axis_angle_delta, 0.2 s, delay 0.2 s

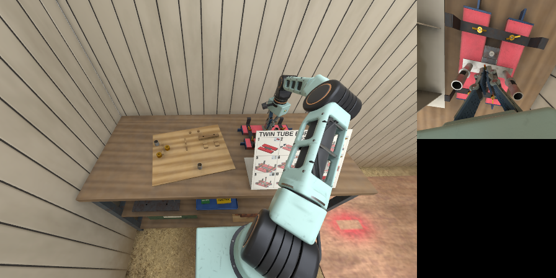R 636 -251 102, 0 0 -100, 90 44 0, 3. Base. Head -2 48. Camera -2 132 728, 66 -2 -75, -3 -100 0

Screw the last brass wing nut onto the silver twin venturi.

position: 0.2 -0.8 0.0; rotation: -0.24 0.01 0.97 2.1; gripper: 0.0
base: 0.0 0.0 0.0
